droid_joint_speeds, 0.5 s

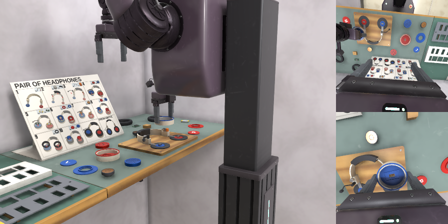R joints 105 67 -121 123 -72 -5 -33, 373 -286 81, 1 -1 -100, -7 -100 1, 82. L joints 148 -3 -124 91 -50 57 -172, 440 -57 342, 0 0 -100, 0 100 0, 110. Torso joints 781. Base. Camera -394 803 375, 55 -81 -20, -83 -56 -1

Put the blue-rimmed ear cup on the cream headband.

[-0.13, -0.59, 0.18, 0.41, -0.04, -0.09, 1.09, 0.34, -0.02, 0.00, 0.00, 0.01, 0.01, -0.02, 0.01, 0.00, 0.008, 0.000, 0.000, 0.000]
